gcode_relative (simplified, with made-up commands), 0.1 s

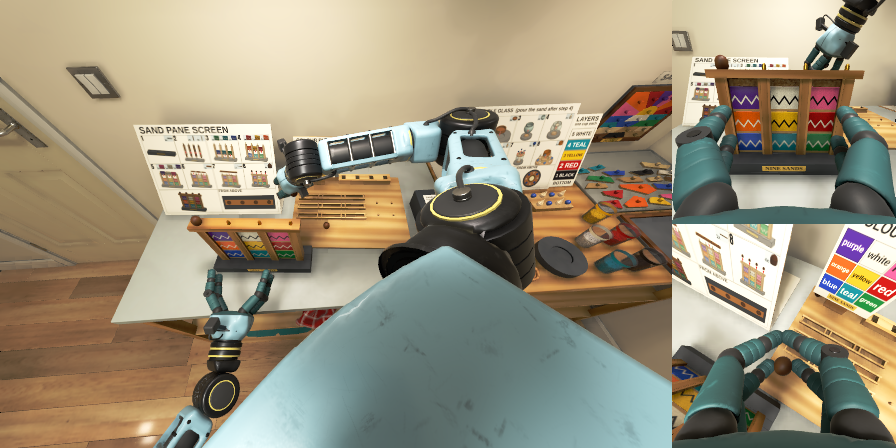R 497 -312 192, 56 -18 -81, -31 -95 0, 0, tips 18 -7 130, 19 5 131, -19 15 130, -19 -18 131. L 398 -54 149, 65 -75 9, -75 -66 0, 110, tips 19 63 131, 19 -63 131, -19 -63 131, -19 63 131. Base. Head -49 55. Camera 100 -55 659, 38 -43 -82, -75 -66 0

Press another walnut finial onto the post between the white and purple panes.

T1 G91 G1 X2.1 Y25.6 Z10.2 A0.0 B0.0 C1.9 S0.0
T2 G91 G1 X0.0 Y0.0 Z0.0 A0.0 B0.0 C0.0 S109.6
